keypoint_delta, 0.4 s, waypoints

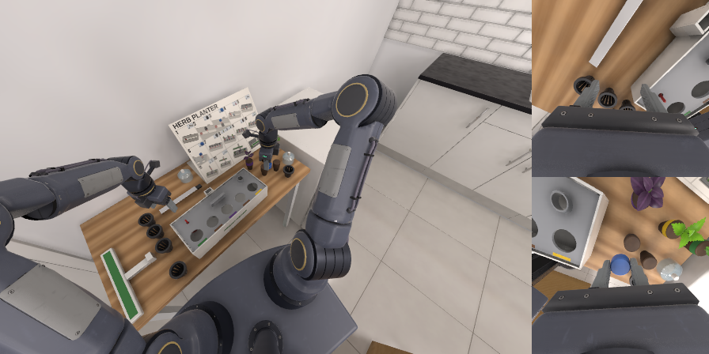R 8 592 506, 0 100 0, 22 0 98, 35. L -379 596 299, 1 100 0, 98 -1 -19, 76. Base. Camera 709, 0 81 59, 100 0 0

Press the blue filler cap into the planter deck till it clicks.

R415483459502500509497500490 L415521480500500522496499479 B500500500
